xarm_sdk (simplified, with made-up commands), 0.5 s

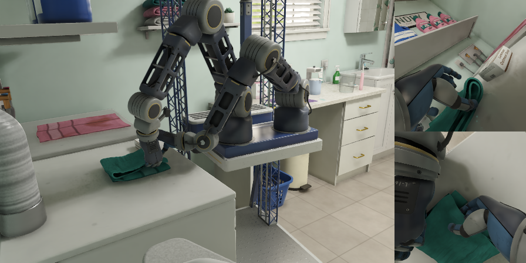R 283 -491 37, -79 -7 -61, 59 19 -79, 14, tips 13 21 104, 12 58 105, 6 37 62, -8 34 55. L 194 -469 40, -46 -59 -67, 41 53 -75, 41, tips 13 -3 104, 12 -76 105, 5 -37 62, -8 -34 55. Camera 1203 -679 427, -89 34 -31, 38 93 -5
right.set_servo_cartesian([283.2, -490.8, 37.3, -127.6, -6.2, 100.1])
right.set_gripper_position(146)
right.move_thumb(12.7, 20.9, 104.0)
right.move_index(12.5, 58.1, 105.2)
right.move_middle(5.6, 36.6, 61.9)
right.move_ring(-8.4, 34.1, 55.1)
left.set_servo_cartesian([193.6, -468.9, 40.1, -131.7, -0.2, 142.2])
left.set_gripper_position(429)
left.move_thumb(13.1, -2.9, 104.3)
left.move_index(12.5, -75.5, 105.1)
left.move_middle(5.4, -36.7, 62.0)
left.move_ring(-7.8, -33.8, 55.2)

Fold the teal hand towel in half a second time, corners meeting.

right.set_servo_cartesian([283.3, -490.8, 37.3, -127.6, -6.2, 100.1])
right.set_gripper_position(143)
right.move_thumb(12.9, 21.4, 104.0)
right.move_index(12.3, 57.9, 105.2)
right.move_middle(4.7, 36.2, 61.6)
right.move_ring(-8.4, 34.1, 54.7)
left.set_servo_cartesian([196.5, -470.2, 39.0, -131.8, 0.0, 151.9])
left.set_gripper_position(459)
left.move_thumb(12.0, 0.4, 103.2)
left.move_index(12.5, -75.1, 105.1)
left.move_middle(4.6, -36.7, 62.1)
left.move_ring(-8.6, -33.8, 55.1)
